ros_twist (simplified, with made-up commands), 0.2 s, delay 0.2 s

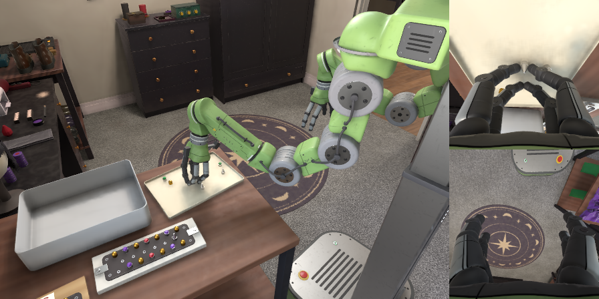R 362 -141 61, 0 0 -100, 0 100 0, 126, tips 18 -74 147, 18 74 147, -18 74 147, -18 -74 147. L 454 447 25, 2 26 -97, -100 6 0, 11, tips 18 13 146, 18 -14 146, -18 -7 147, -18 7 147. Base. Camera -209 836 705, 63 -51 -59, -65 -76 -4

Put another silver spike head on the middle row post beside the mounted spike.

right_twist: {linear: {x: 0.000, y: 0.000, z: 0.000}, angular: {x: 0.00, y: 0.00, z: 0.00}}
right_gripper: {position: 0.126}
right_thumb: {thumb_x: 0.000, thumb_y: 0.000, thumb_z: 0.000}
right_index: {index_x: 0.000, index_y: 0.000, index_z: 0.000}
right_middle: {middle_x: 0.000, middle_y: 0.000, middle_z: 0.000}
right_ring: {ring_x: 0.000, ring_y: 0.000, ring_z: 0.000}
left_twist: {linear: {x: 0.001, y: -0.001, z: 0.037}, angular: {x: 0.00, y: 0.00, z: 0.00}}
left_gripper: {position: 0.000}
left_thumb: {thumb_x: 0.000, thumb_y: 0.000, thumb_z: 0.000}
left_index: {index_x: 0.000, index_y: 0.000, index_z: 0.000}
left_middle: {middle_x: 0.000, middle_y: 0.000, middle_z: 0.000}
left_ring: {ring_x: 0.000, ring_y: 0.000, ring_z: 0.000}
cmd_vel: {linear: {x: 0.000, y: 0.000}, angular: {z: 0.00}}
